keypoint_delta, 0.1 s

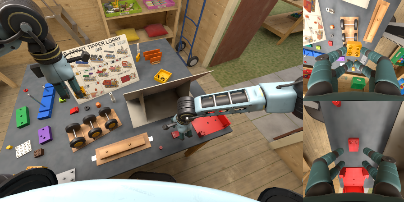R 142 601 229, 8 100 3, -34 0 94, 44, tips 18 -30 131, 19 30 131, -19 30 131, -19 -30 131. L -264 335 259, -7 100 -5, 55 0 -84, 27, tips 18 22 131, 19 -21 131, -19 -8 127, -19 8 127. Base. Head 4 56. Camera 1467, 0 83 56, 100 0 0

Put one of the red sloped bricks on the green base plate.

R500504500499500504502500496t500500500i500500500m500500500r500500500 L500500500492500513508500487t500491497i500515495m500501500r500498499 B500500500
